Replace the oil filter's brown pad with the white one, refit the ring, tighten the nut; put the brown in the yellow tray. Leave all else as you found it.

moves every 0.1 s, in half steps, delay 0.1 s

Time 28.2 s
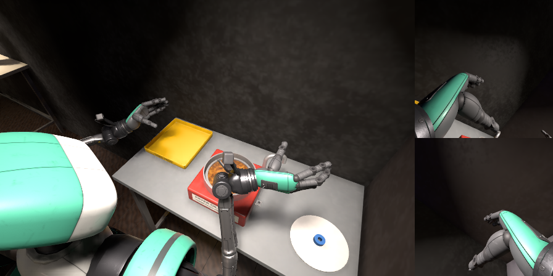C544 R557605341575485564563487424096t515488623i521606624m504606625r487607622l472604602e509686281 L449623416595485473479533408096t515512623i521394624m504394625r487393622l472396602e328642363

hold
R499494498e489498505 L499492498
R499480496e472492512 L499478498e500484497
R499462496502500499500e460476516 L499462498502500499500e503470493
R498450497e459464519 L499450496e503458493
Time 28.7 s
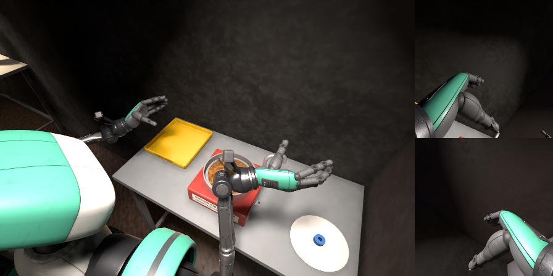C544 R557601341575484564563487424096t515488623i521606624m504606625r487607622l472604602e504684284 L449618416595485473479533408096t515512623i521394624m504394625r487393622l472396602e328638362

R499448498e465458520 L499446496e503452493
R500454500e470458513 L500454500e504454495
R501458502e474458508 L501458502e504456495
R501462502e476460504 L501462502e504458495
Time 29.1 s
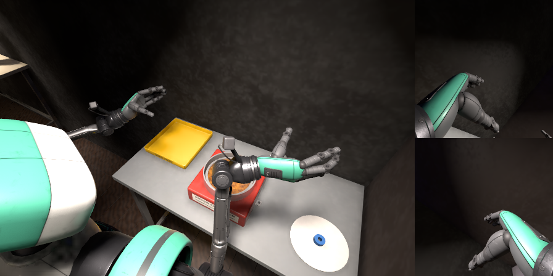C544 R557590341575484564563487424096t515488623i521606624m504606625r487607622l472604602e497674287 L449607416595484473479534408096t515512623i521394624m504394625r487393622l472396602e329628361

R500464500e475460503 L500464500e504460495
R500464500e473460504 L498466501e504458495
R501468502e471460501 L498470501e504460495
R501480502498500501500e467466494 L501480502498500501500e504466495
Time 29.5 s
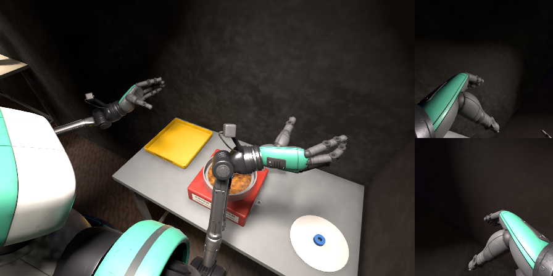C544 R557583341575484564563487424096t515488623i521606624m504606625r487607622l472604602e493668288 L449600416595484473479534408096t515512623i521394624m504394625r487393622l472396602e330621360

Re472484498
hold
R501502502 L501504502
hold
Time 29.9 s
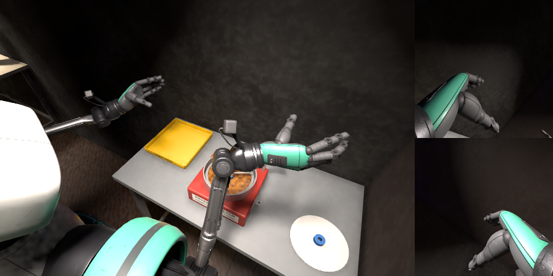C544 R557582341575485565563487424096t515488623i521606624m504606625r487607622l472604602e487664287 L449600416595485473479533408096t515512623i521394624m504394625r487393622l472396602e330617360

R500498500
B501501499
B507506493
B516514484
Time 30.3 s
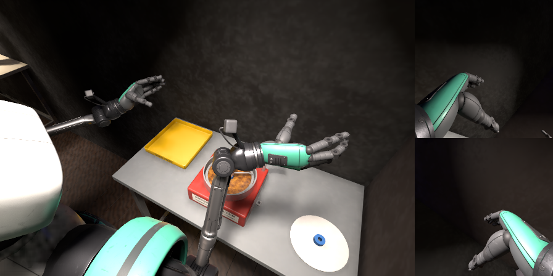C544 R558581341575485564563487423096t515488623i521606624m504606625r487607622l472604602e488664287 L450599416595485473479533408096t515512623i521394624m504394625r487393622l472396602e330617360

B524521475
B530526469
B534529466
B533528467
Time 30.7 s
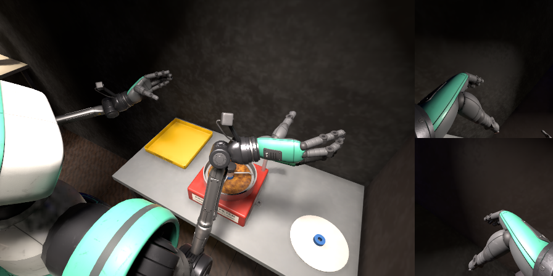C544 R556581345581485557556487418096t515488623i521606624m504606625r487607622l472604602e482664298 L456599430592485464470533410096t515512623i521394624m504394625r487393622l472396602e332617385

B528524471
B521518478
B512510487
hold
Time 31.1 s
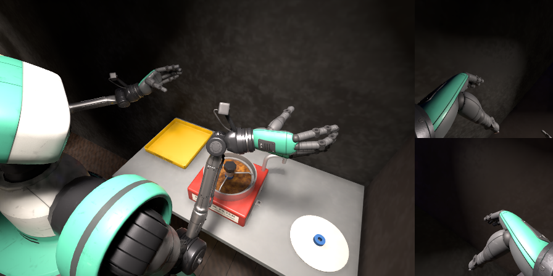C544 R556581348584485552550486414096t515488623i521606624m504606625r487607622l472604602e479664305 L462600440589485458464533412096t515512623i521394624m504394625r487393622l472396602e335617402

L500494490
hold
hold
hold
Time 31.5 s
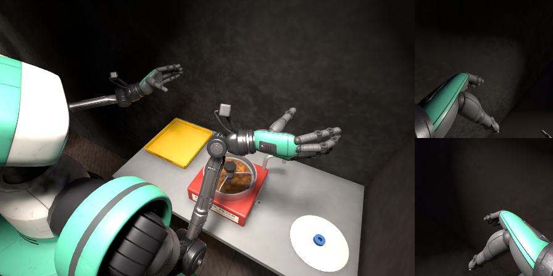C544 R557581346584485551550487414096t515488623i521606624m504606625r487607622l472604602e479664305 L462599438589485458464533413096t515512623i521394624m504394625r487393622l472396602e335617402

hold
hold
hold
hold
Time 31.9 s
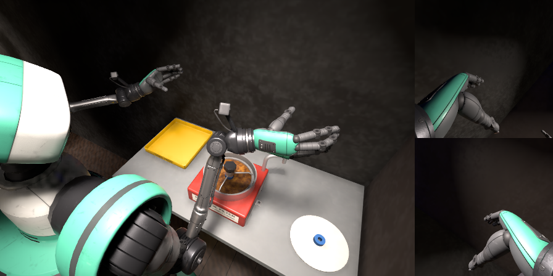C544 R557581347584485552550487414096t515488623i521606624m504606625r487607622l472604602e479664305 L462599439589485458464533413096t515512623i521394624m504394625r487393622l472396602e335617402

hold
hold
Ri501500500r500492501l500499501
Ri502500500m501500500r500462496l502480507
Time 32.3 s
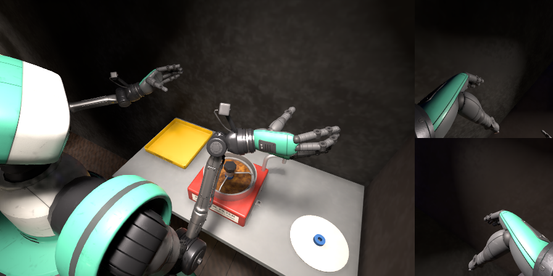C544 R556581347584485552550487414096t515488623i521606624m504606625r487605622l472604602e479664305 L462599439589485458464533413096t515512623i521394624m504394625r487393622l472396602e335617402

Rm502500500r502437471l505448499
Ri502500500m502500500r502445450l507437472
Rr502472451l505457452
Rr501495472
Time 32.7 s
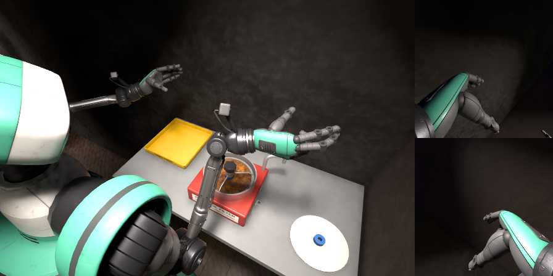C544 R556581347584485552550487414096t515488623i524605624m506606625r490540577l479538580e479664305 L462599439589485458464533413096t515512623i521394624m504394625r487393622l472396602e335617402

Rl500500481
Rr500501497
Rr500500498l501500498
Li501500500r500508501l500501501
Li502500500m501500500r500538496l502520507
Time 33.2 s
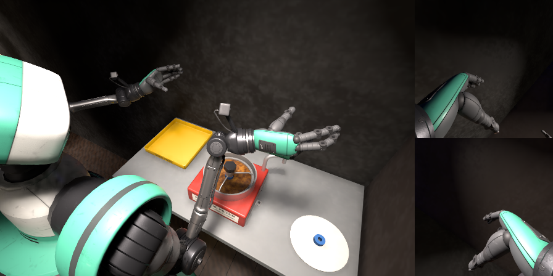C544 R556581347584485552550487414096t515488623i524605624m506606625r490541567l478539561e479664305 L462599439589485458464533413096t515512623i521394624m504394625r487393622l472396602e335617402

Lm502500500r502563471l505552499
Li502500500r502555450l507563472
Lr503528451l505543452
hold
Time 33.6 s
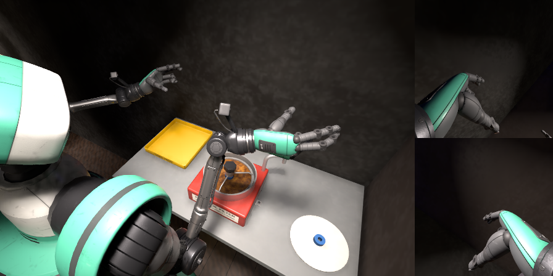C544 R556581347584485552550487414096t515488623i524605624m506606625r490540566l479539560e479664305 L462599439589485458464533413096t515512623i523395624m506394625r489455596l476446601e335617402

Ll501500483
Lr500500497l501500498
Lr500500498l501500498
L499496498496502498500l500500498
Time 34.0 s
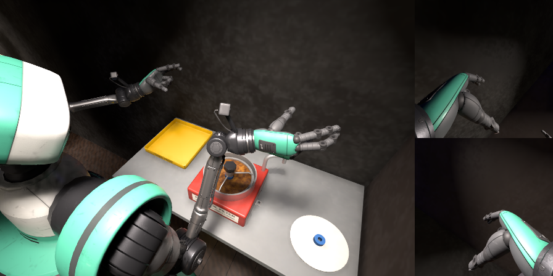C544 R556581347584485552550487414096t515488623i524605624m506606625r490540566l479539560e479664305 L462599439589485458464533413096t515512623i524395624m506394625r490460567l479462563e335617402

L498490497488504494500
L499484496479506490500l500500499
L498480494471508486500
L495476496463512482500
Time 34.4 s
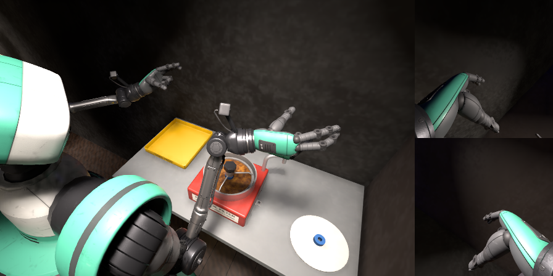C544 R556581347584485552550487414096t515488623i524605624m506606625r490540566l479539560e479664305 L462597438587477457463527411096t515512623i524395624m506394625r490460566l479462561e336618402

L492472499452514477500
L488468501444516473500
L486468505439520469500e505512497
L484468511433522467500
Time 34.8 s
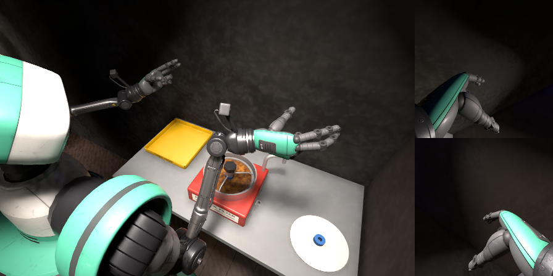C544 R556581347584485552550487414096t515488623i524605624m506606625r490540566l479539560e479664305 L459589438574444463455500411096t515512623i524395624m506394625r490460566l479461560e337622401

L479470519426524464500
L476480524420528459500
L473488531415528455500
L473500538411528453500e506524491
